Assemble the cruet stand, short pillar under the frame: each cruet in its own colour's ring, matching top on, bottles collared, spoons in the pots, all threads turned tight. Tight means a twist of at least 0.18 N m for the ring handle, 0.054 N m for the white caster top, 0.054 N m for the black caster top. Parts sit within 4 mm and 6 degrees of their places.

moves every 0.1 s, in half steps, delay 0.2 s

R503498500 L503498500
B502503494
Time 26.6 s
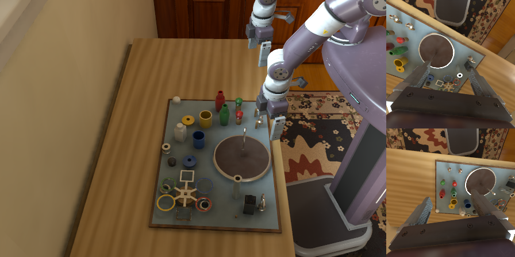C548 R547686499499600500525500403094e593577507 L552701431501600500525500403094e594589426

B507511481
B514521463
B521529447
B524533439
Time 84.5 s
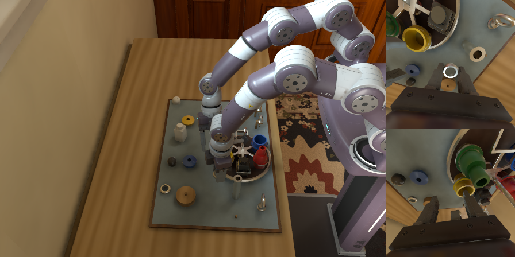C548 R504740442502590456600500505050e555647481 L519740419499600500523500403036e559623413

R420484592501542502500 L612458557
R436490592501538502500 L606466546
R448496585501534502500 L596476536
R465506559501524502500 L568492525
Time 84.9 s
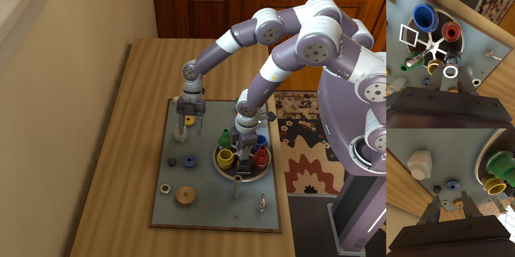C548 R485738459489590457597500476050e550651490 L540732433499600500523500403036e573612421

R482514532501512502500 L541506516
R493510513 L519512505
R500504503500502500500 L507508499
hold
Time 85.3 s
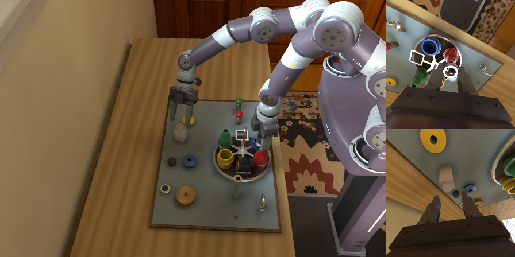C548 R478739470483590459593500462050e548654495 L552731438500600500523500403036e577610424

L503500500
hold
hold
hold
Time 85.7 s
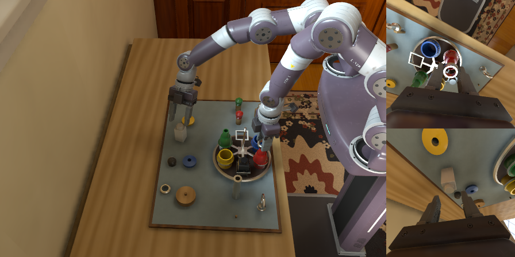C548 R478740470483590459592500462050e548654495 L552732438500600500523500403036e577611424

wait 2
L503498498
R503498498
hold
L502500499
R502496499
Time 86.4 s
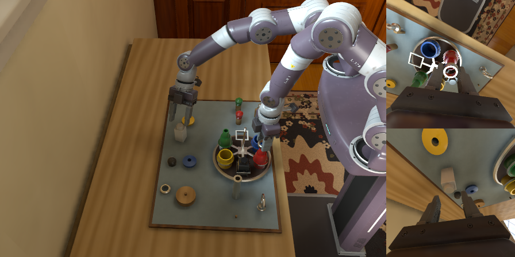C548 R478740470483590459592500462050e548654494 L552732437500600500523500403036e577611424

L502498499
R502498499
hold
hold
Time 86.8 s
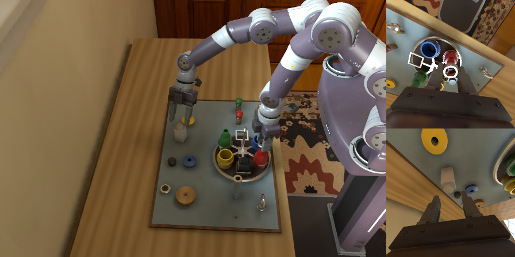C548 R478740470483590459592500462050e548654494 L552732437500600500523500403036e577611424

hold
R502504499 L502508499
R502512499 L502520499
R502526499 L502526499
R502536499 L502526499
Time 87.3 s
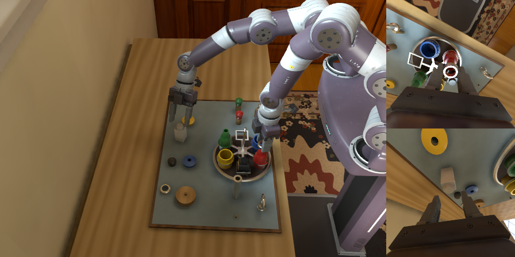C548 R478741470483590459592500462050e548655494 L553734437500600500523500403036e575612424

R500540500 L502532499
R503540500501500502500 L503536500
R503530500 L503526500
R504520499 L502510499500500500500
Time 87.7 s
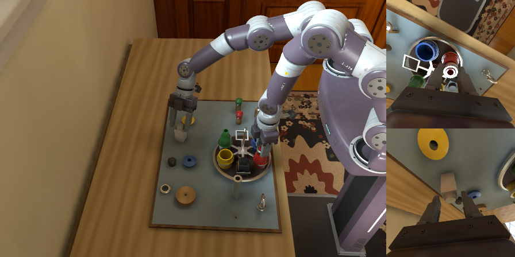C548 R477749470483590459592500462050e547662494 L552741437500600500523500403036e571618427

R502506499 L502500499
hold
hold
R503498500500500500470 L502498499500500500512
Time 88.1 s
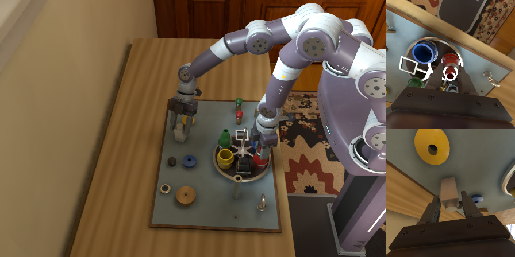C548 R478752470483590460592501462050e547664494 L552743437500600500523500403036e571619427

hold
hold
R502502499
hold
hold
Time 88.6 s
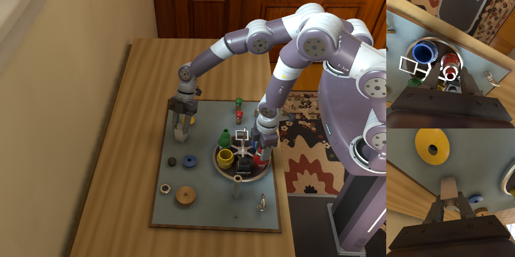C548 R478752470483590460592501462035e547664494 L552743437500600500523500403048e570619427

R502490499 L502484499
R504478499 L502466499
R513472500500498500500 L499440498
R525474503500496500500 L493420495
R542476508500494500500 L479416486500502503500
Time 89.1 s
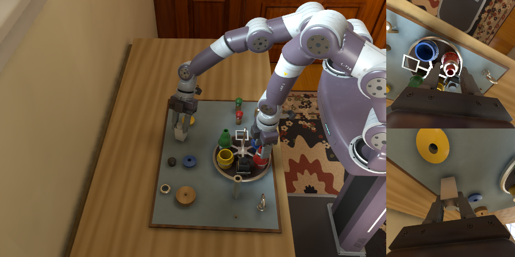C548 R478749470483590460593500462035e547660494 L552736437500600500523500403048e574614425

R557476511500490500500 L460426476500504503519
R572476514500486500500 L437460466498508504500
R582476514502484499500 L418498458497510505500
R587476510502484499500 L405530458498510507500
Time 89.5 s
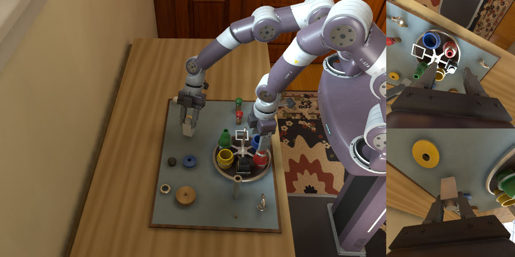C548 R490744473485590458595501468035e553650496 L544722433498600500520501402067e579606418

R591474504500484497500 L400548462499512508500
R592474496499484498500 L397558477497512510500
R591472486499484498500 L397560496499512511500
R589472477500484497500 L400560519499512511500
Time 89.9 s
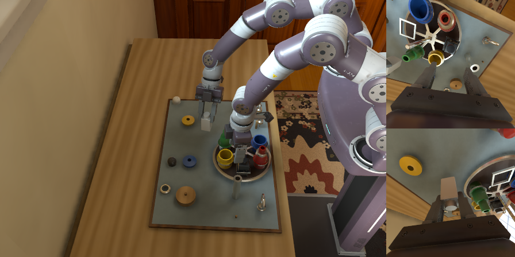C548 R508740474489590457598502479035e562638497 L523731425494600500512500401067e565616415

R586472470500484497500 L403558536499512511500
R582474465499484498500 L407558551499512511500
R575478466499484498500 L414556559500512510500
R563486470500486500500 L427554556500510510500
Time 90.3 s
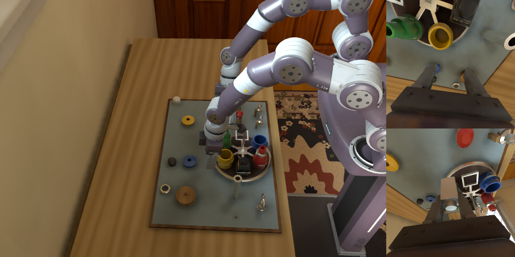C548 R525734468494590457599501489035e572628494 L502743432488599499504500400067e553634419

R551494474500490500500 L441552547501508507500
R533504484499494498500 L462540530502504506500
R517508492 L480528516501502504500
R509508495 L491516507
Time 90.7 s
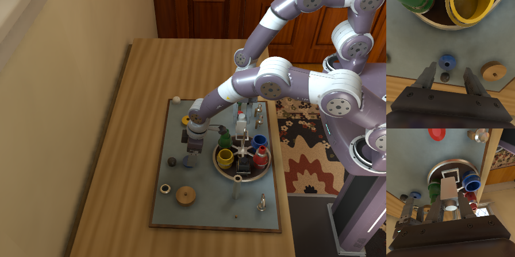C548 R536733464497590456600502497035e578625492 L489754441485599500498500400067e547650424

R503506498
hold
hold
hold
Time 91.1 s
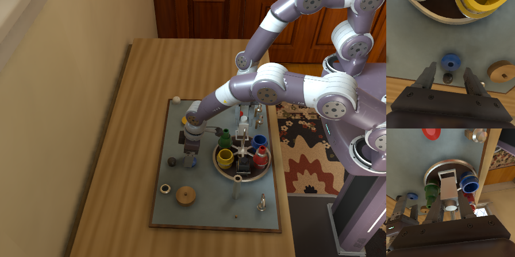C548 R536735463498590456600501497035e577627492 L488756442484599500498500400067e547653425

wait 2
R502508499 L503500500
R502518499 L502504499
R502522499 L502510499
R503522500 L502514499
